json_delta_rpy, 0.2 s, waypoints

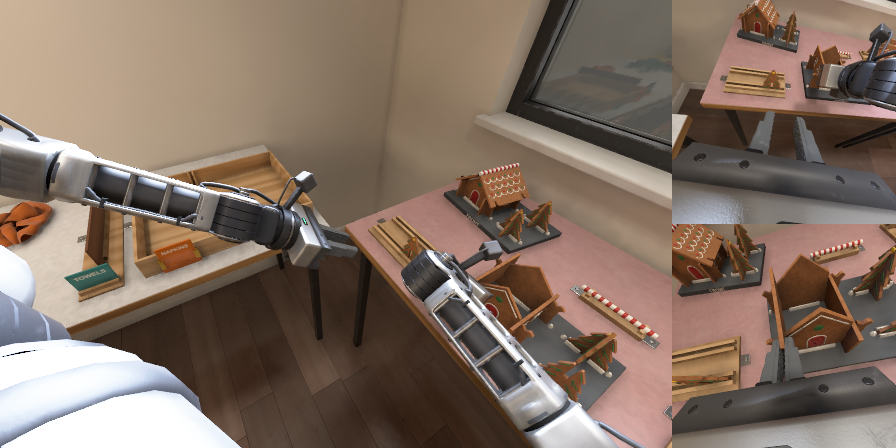R 540 -23 91, 66 -38 -64, -50 -87 0, 5. L 431 211 182, 64 -51 -57, -62 -79 0, 28. Base. Camera 112 42 563, 63 38 -68, 51 -86 0

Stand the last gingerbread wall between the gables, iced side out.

{"right": {"position": {"x": 0.0, "y": 0.0, "z": -3.9}, "grip": 0.00}, "left": {"rotation": {"roll": 0.1, "pitch": 0.1, "yaw": 0.1}}, "base": {"forward": 0.2, "left": -0.1, "turn_left": 0.0}}
